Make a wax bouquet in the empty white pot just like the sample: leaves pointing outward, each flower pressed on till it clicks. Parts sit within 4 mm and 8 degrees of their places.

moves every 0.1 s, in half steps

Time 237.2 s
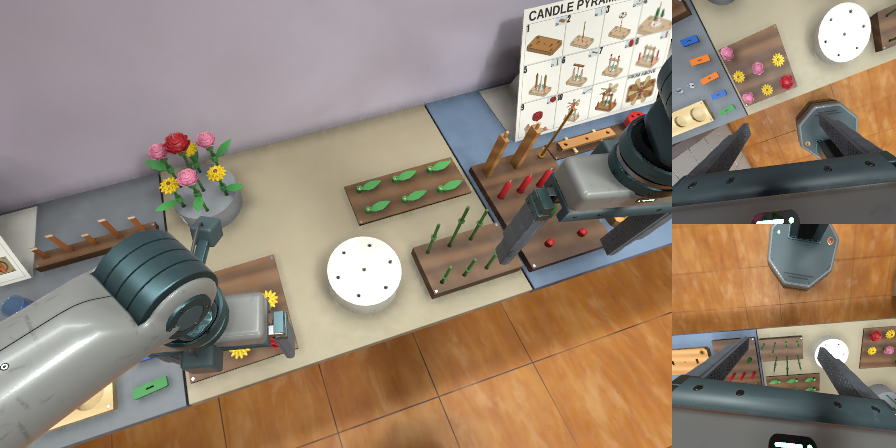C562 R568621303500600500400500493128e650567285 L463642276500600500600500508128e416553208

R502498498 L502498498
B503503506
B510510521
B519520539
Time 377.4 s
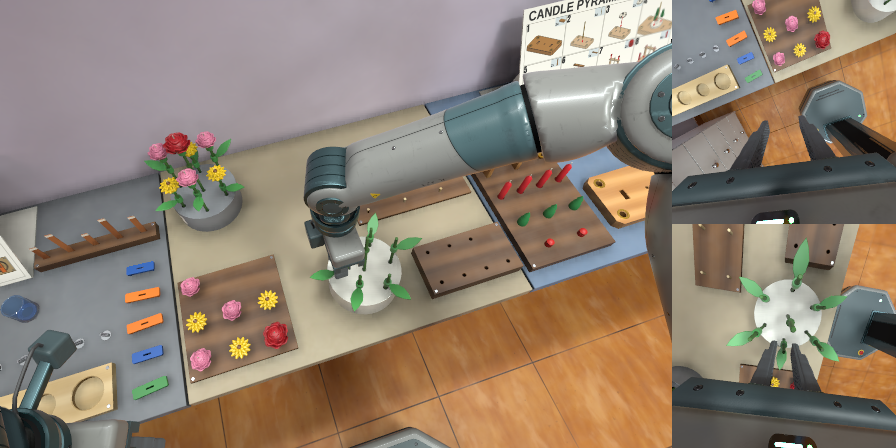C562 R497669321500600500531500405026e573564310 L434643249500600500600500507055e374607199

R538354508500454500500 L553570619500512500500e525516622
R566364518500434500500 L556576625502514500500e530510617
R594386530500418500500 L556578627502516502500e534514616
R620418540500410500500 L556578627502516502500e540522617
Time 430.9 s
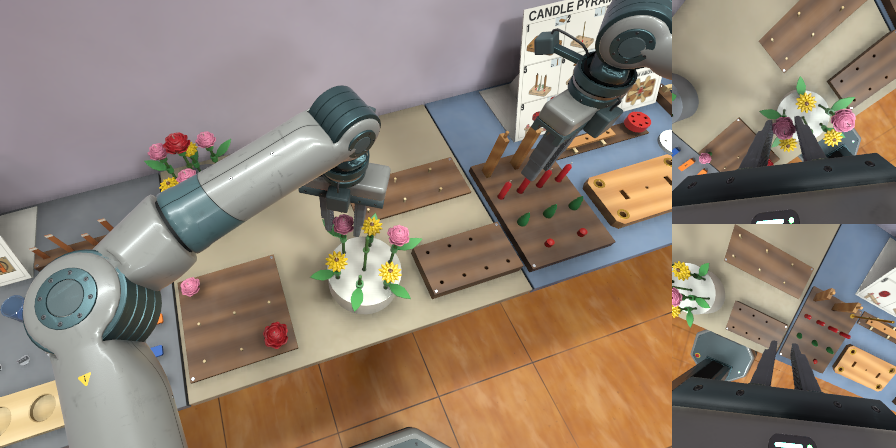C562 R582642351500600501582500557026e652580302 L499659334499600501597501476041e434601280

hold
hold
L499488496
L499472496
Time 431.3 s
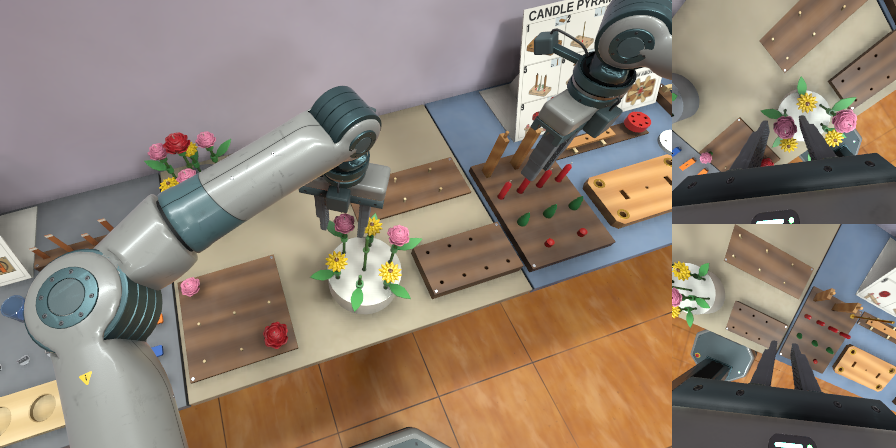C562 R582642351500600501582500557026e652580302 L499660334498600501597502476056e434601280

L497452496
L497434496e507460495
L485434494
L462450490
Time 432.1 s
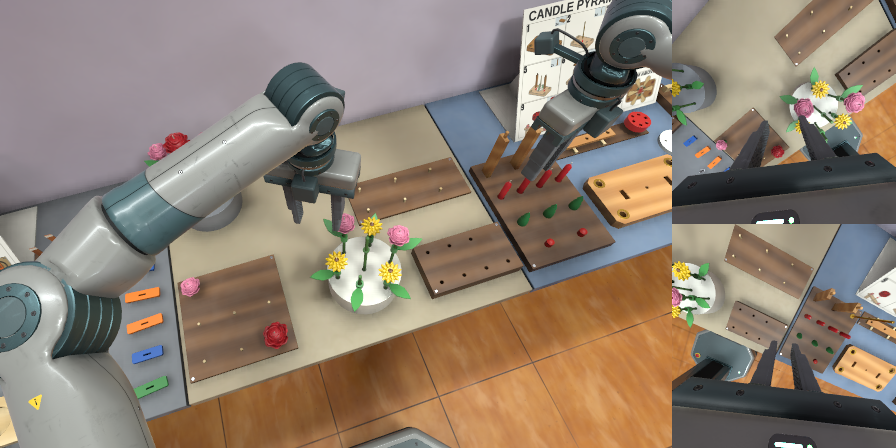C562 R582642351500600501582500557026e652580302 L486650332499600501597501477056e425596274

L362550469500496500500e401536436
L362554469498496500500
L362556469498496500500
L362558469498496500500
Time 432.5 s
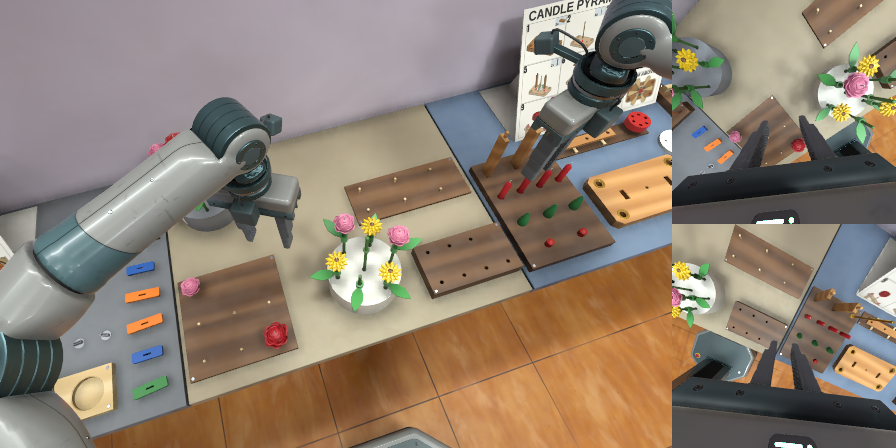C562 R582642351500600501582500557026e652580302 L464658327499600500598501479056e409602263

L362560469500496500500
L364562470500496500500e430536428
L364562470500496500500
L366564470500496500500
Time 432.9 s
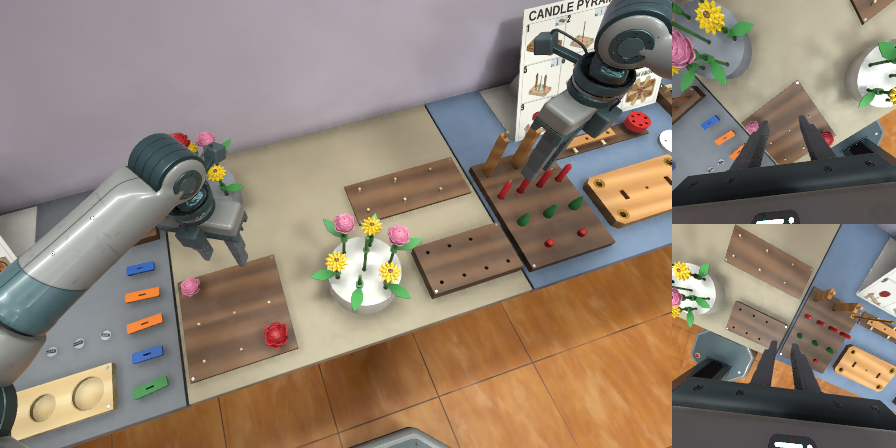C562 R582642351500600501582500557026e652580302 L443668323500600500598500481056e397608251

L374564473500496500500
L389564475
L416558481
L445550486
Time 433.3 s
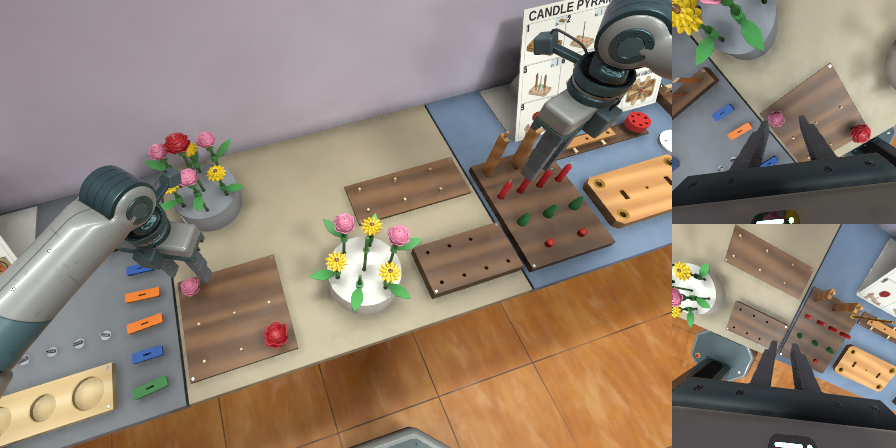C562 R582641351500600501582500557026e652580302 L424678320500600500598500483056e389614242

L472538492
L487526496
L495514497
hold
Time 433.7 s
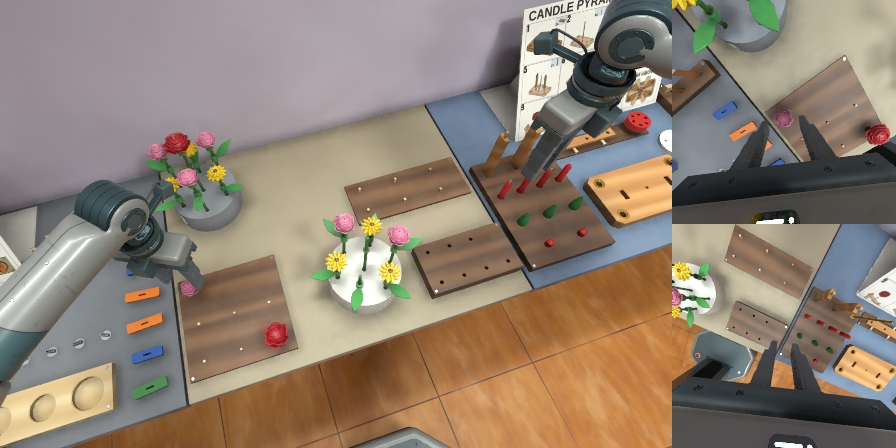C562 R582642351500600501582500557026e652580302 L421684319500600500598500483056e388617240

hold
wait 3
L502498500
L504498499
hold
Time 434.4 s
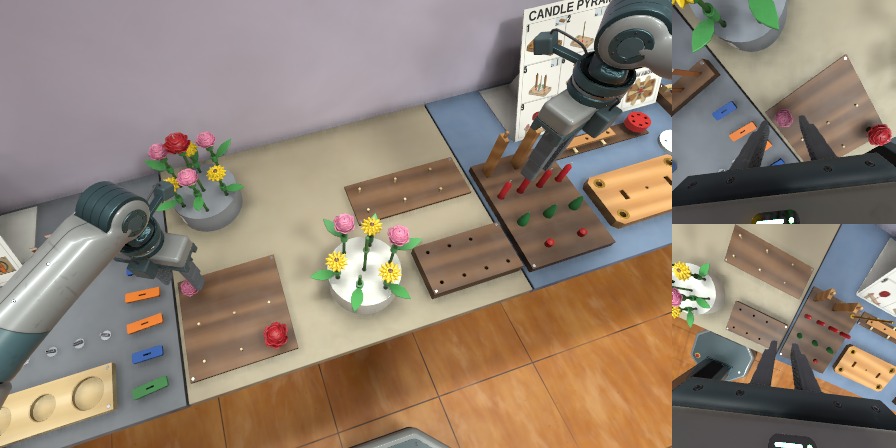C562 R582642351500600501582500557026e652580302 L421684319500600500598500483056e388617240

hold
hold
hold
L502512500
L502528500
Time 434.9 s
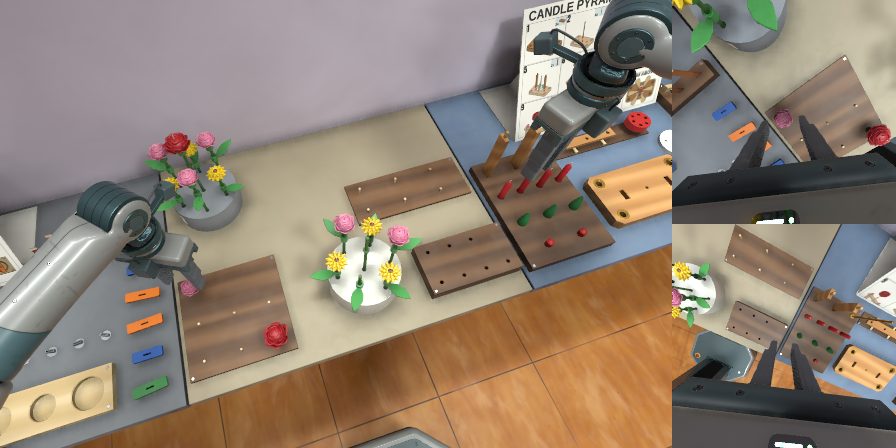C562 R582642351500600501582500557026e652580302 L421684319500600500598500483056e388618240

L502546500e505516509
L500554500
L500548498
L499540496
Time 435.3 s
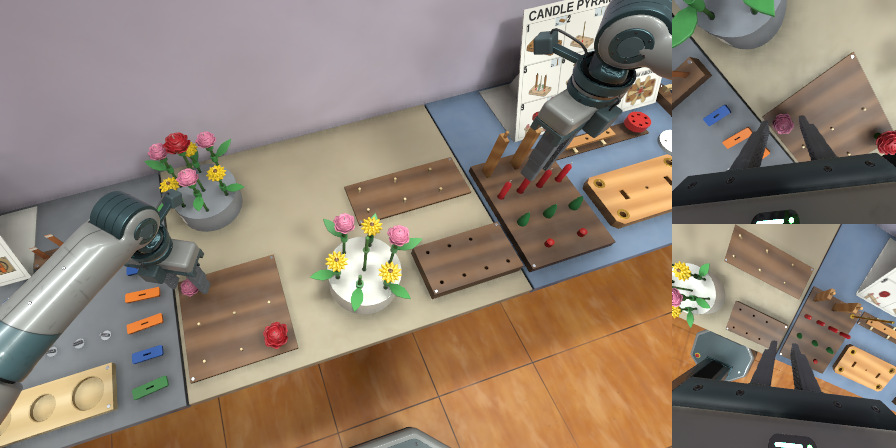C562 R582642351500600501582500557026e652580302 L421692319500600500598500483056e389620240

L502526498
L502516498
hold
L500502498500500500477
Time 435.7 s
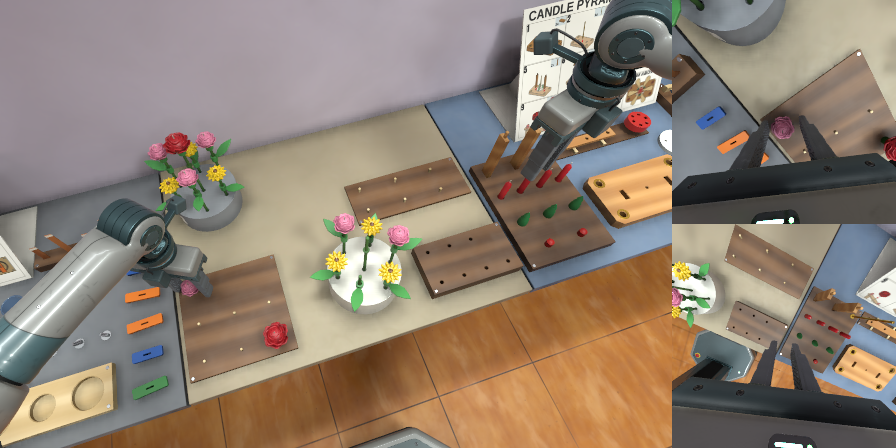C562 R582642351500600501582500557026e652580302 L421696319500600500598500483056e389622240

hold
hold
hold
L502496498
L502482498500500500492
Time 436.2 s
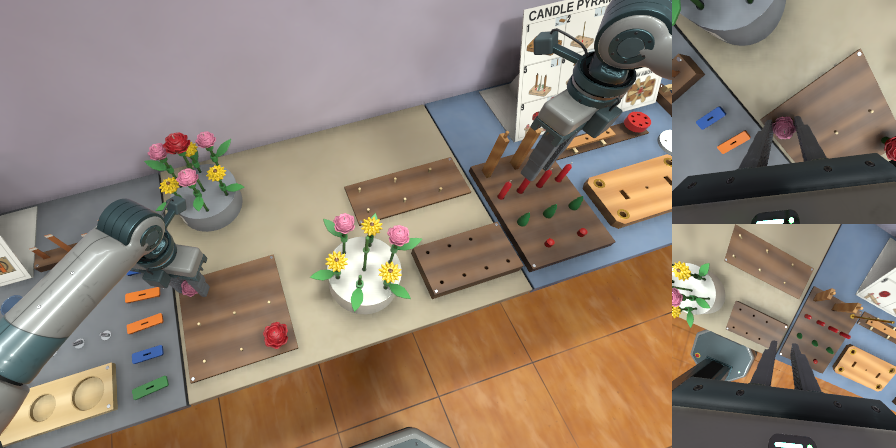C562 R582642351500600501582500557026e652580302 L421696319500600500598500483040e389622240

L506462499
L524436496
L550420494
L586416493500502500500
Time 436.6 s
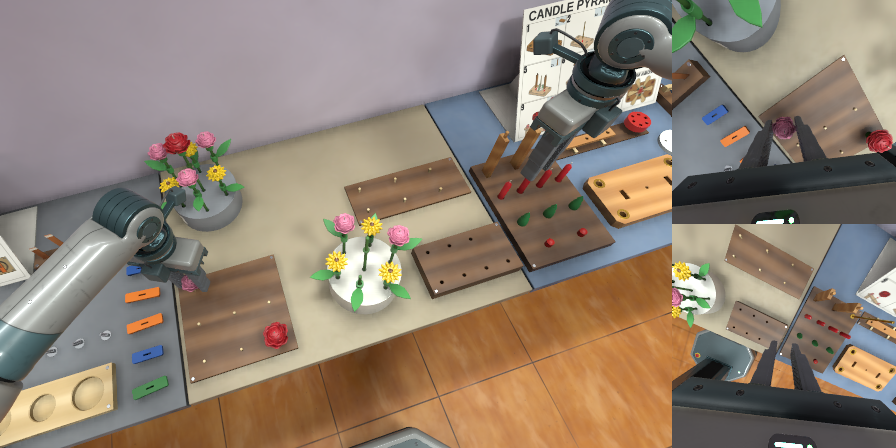C562 R582641351500600501582500557026e652580302 L425687319500600500598500483040e389619241

Re495504505 L614420490e531460546
L634424491500504500500
L642428488
L644432488500504500500
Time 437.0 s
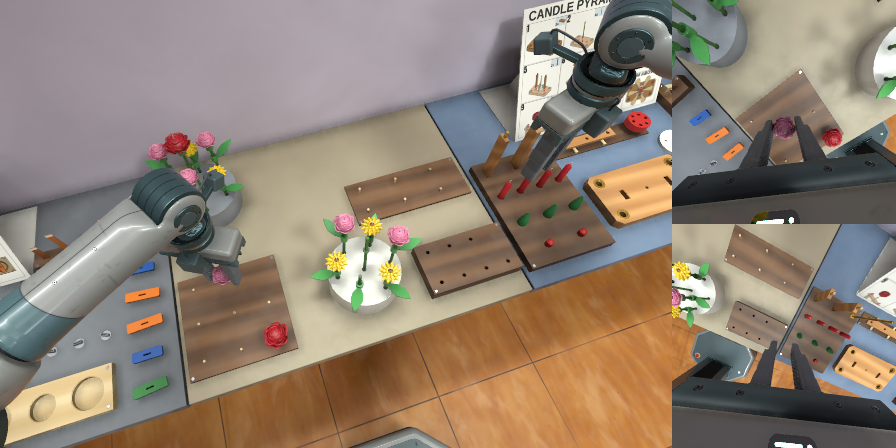C562 R582642351500600501582500557026e652580302 L446675318499600500598501481040e394613248

L646434486498504498500
L644436488
L646434488498504498500e574460574
L644434488e580452571
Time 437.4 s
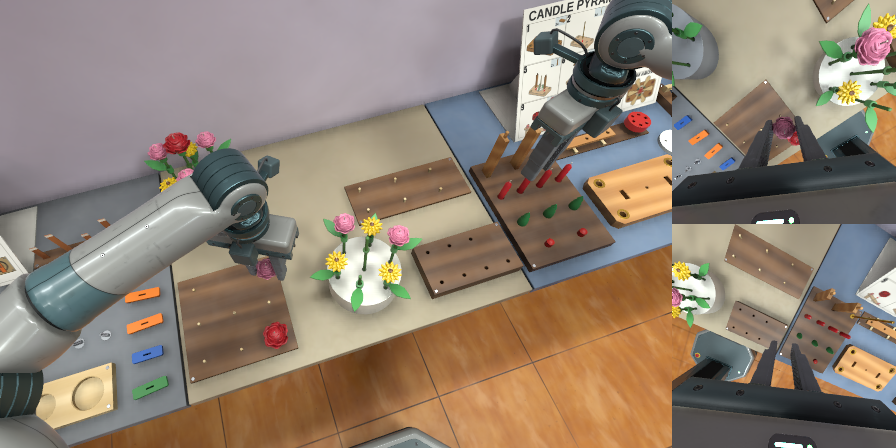C562 R582642351500600501582500557026e652580302 L468665316500600500598500479040e404607259

L646434488500504500500
L646436486500504500500
L644436488
L634444487500504498500
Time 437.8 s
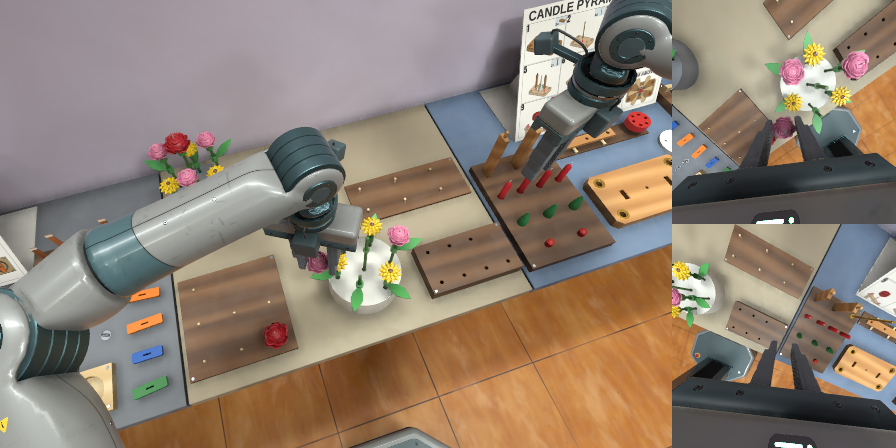C562 R582642351500600501582500557026e652581302 L491655314499600500597501477040e418599270

L620454490
L592474490
L562492492
L534506495
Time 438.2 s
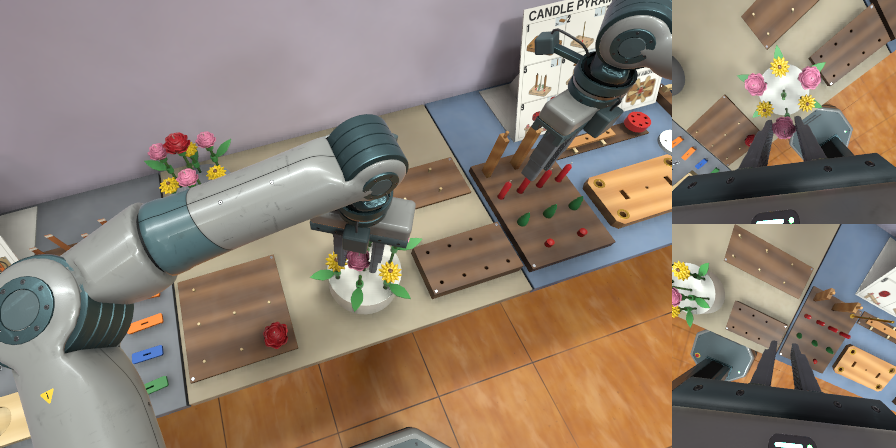C562 R582642351500600501582500557026e652581302 L506651313499600499597500476040e430595276

L514510496
L504508497
hold
hold
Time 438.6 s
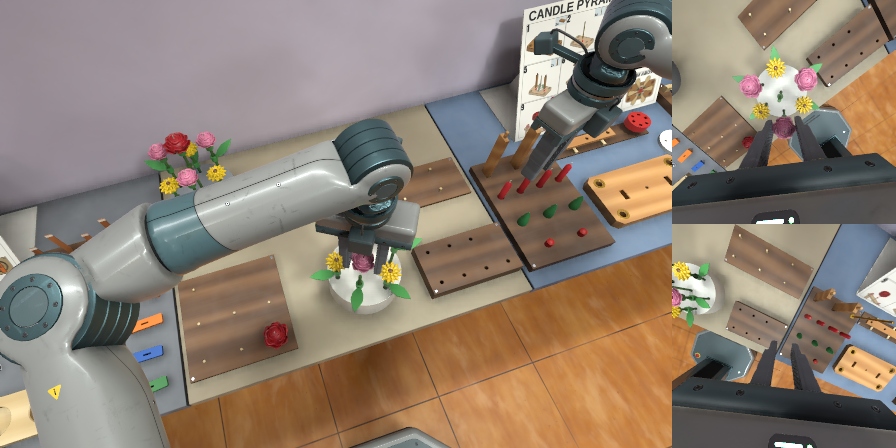C562 R582642351500600501582500557026e652581302 L507653313500600499597500476040e431596277

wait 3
L497500496
L495500497
hold
hold
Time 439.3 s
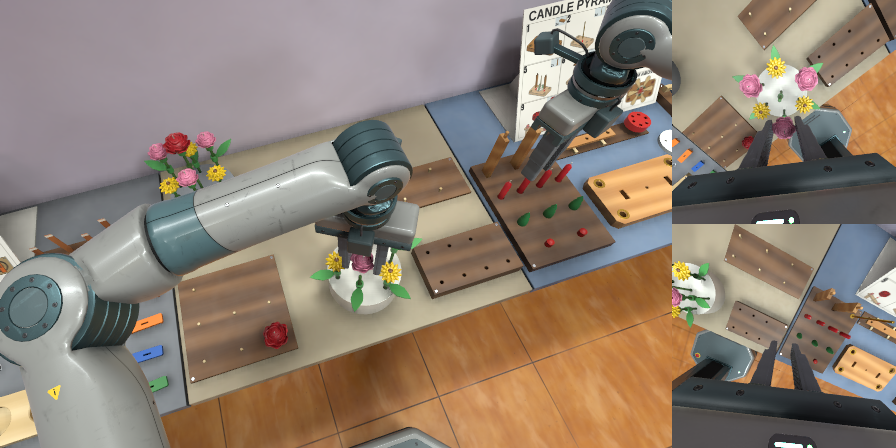C562 R582642351500600501582500557026e652581302 L507653313500600499597500476040e431596277

L497498496
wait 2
L499498496
L497502492
L496506488
L496508486
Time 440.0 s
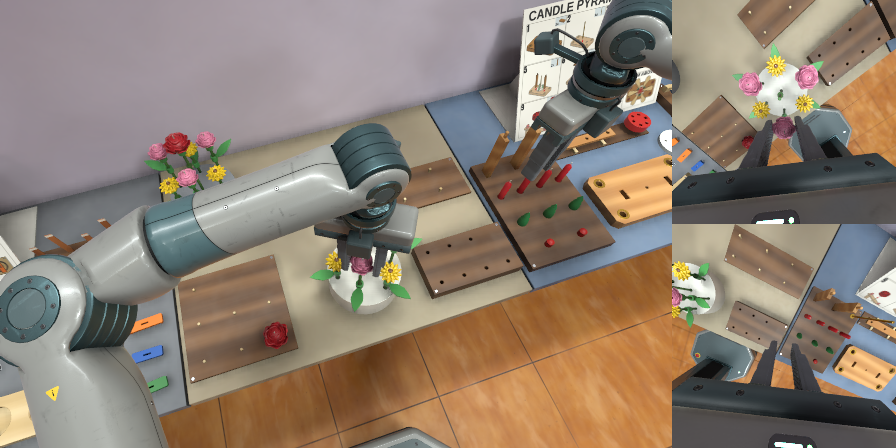C562 R582642351500600501582500557026e652581302 L506653312500600500597500476040e430597277

L496508486
L496510488
L496510490
L499512494
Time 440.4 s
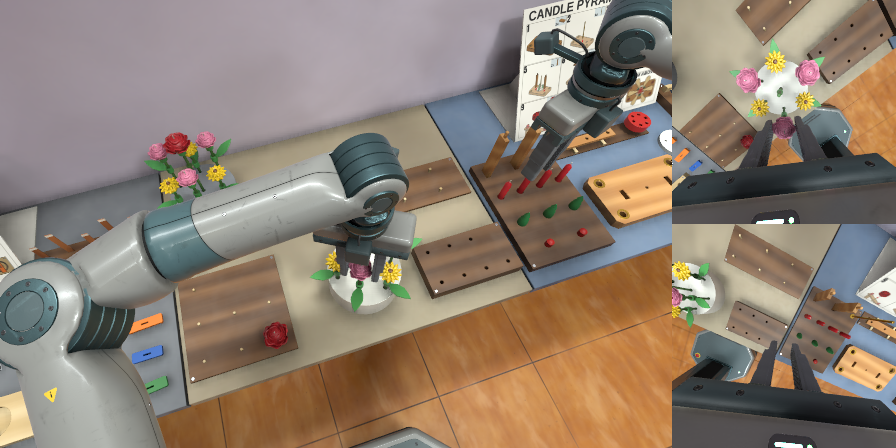C562 R582642351500600501582500557026e652581302 L506655311500600499597500476040e429598277

L499512496
L500512498
L500514498e500506502
L498514498e498504500
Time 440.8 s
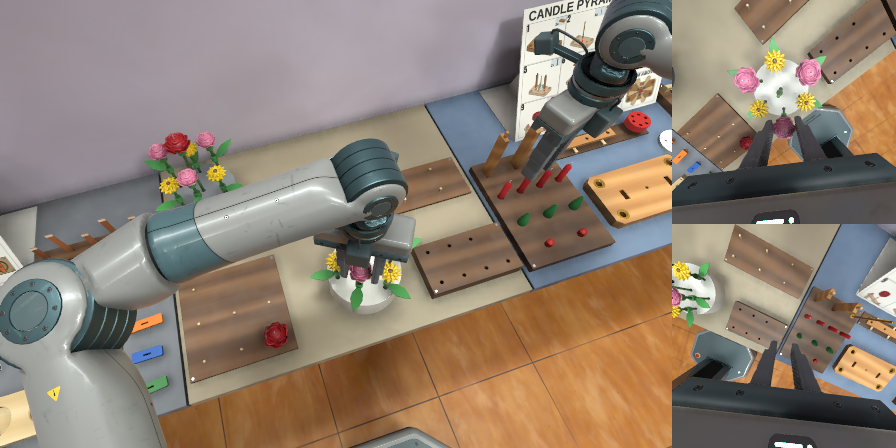C562 R582642351500600501582500557026e652581302 L506658311500600499597500476040e429599277

L498514498
L498512498
L498508498
L498500498
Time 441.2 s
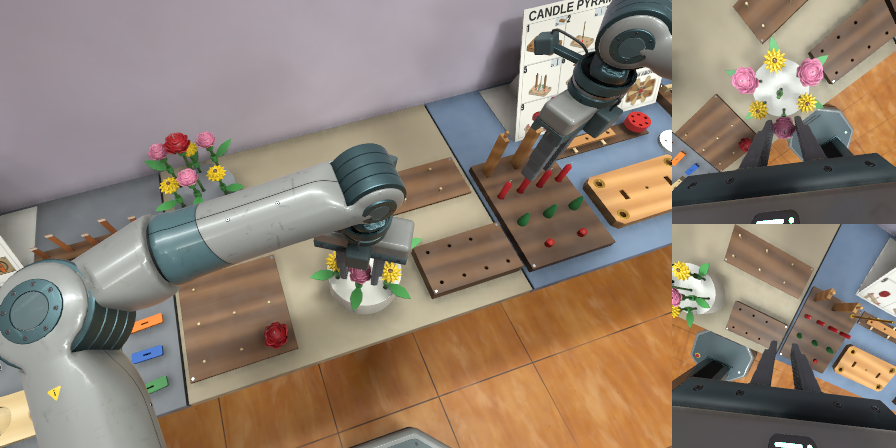C562 R582642351500600501582500557026e652580302 L506659311500600499597500476040e429599277

L498494498498500500500
L498492498
L498492498496500503500
hold
